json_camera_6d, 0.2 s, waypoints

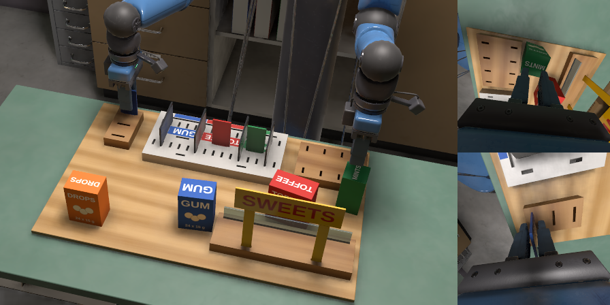R -236 -120 1546, -5 72 69, -22 67 -71, 18. L 262 5 1336, -6 76 64, -21 62 -75, 20. Base. Camera 1078, 5 -72 -70
{"right": {"position": [-0.236, -0.120, 1.546], "rotation": [0.974, 0.190, -0.126, -0.223, 0.670, -0.708], "gripper": 0.018}, "left": {"position": [0.262, 0.005, 1.336], "rotation": [0.975, 0.186, -0.125, -0.215, 0.620, -0.754], "gripper": 0.020}, "base": [0.000, 0.000, 0.000]}

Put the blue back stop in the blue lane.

{"right": {"position": [-0.236, -0.123, 1.544], "rotation": [0.975, 0.188, -0.120, -0.216, 0.660, -0.719], "gripper": 0.000}, "left": {"position": [0.262, 0.003, 1.336], "rotation": [0.975, 0.186, -0.125, -0.215, 0.620, -0.754], "gripper": 0.020}, "base": [0.000, 0.000, 0.000]}
